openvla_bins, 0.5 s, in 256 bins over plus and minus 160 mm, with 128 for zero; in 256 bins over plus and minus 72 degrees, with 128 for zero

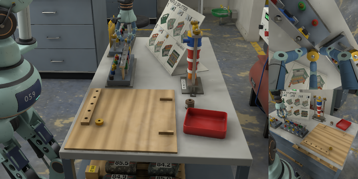R -33 -252 1529, 2 88 48, -27 -45 85, 36, tips 0 -26 147, 22 13 146, -22 13 146. Base. Camera 634, -3 -88 -48

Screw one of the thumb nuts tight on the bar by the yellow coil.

128 128 128 126 40 80 65 128 128 128 128 128 128 128 128 128 128 128 128
